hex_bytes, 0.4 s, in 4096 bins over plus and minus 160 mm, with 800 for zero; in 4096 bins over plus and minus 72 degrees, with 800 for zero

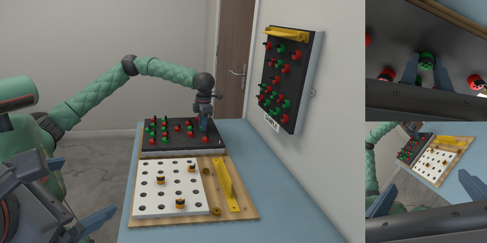R -155 251 305, 34 40 85, 78 37 -49, 110. L 95 490 1026, 1 100 0, 26 0 -96, 26. Base. Camera 561, 0 41 91, 100 -1 0

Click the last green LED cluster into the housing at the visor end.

7FF7FC7FC8008008000007FD80080A800800800A92800800800
